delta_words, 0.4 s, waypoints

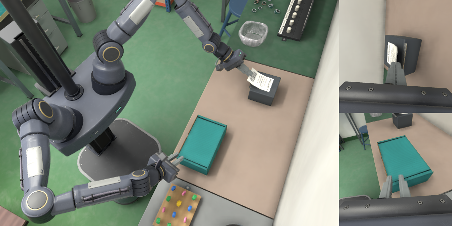R -78 1071 418, 54 57 61, 75 0 -66, 14. L 248 1064 802, 74 57 -36, -52 82 25, 0. Base. Camera 1179, -9 86 50, 99 10 0

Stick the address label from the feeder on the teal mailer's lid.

R right 0 L right 6 up 57 near 3 B500500500
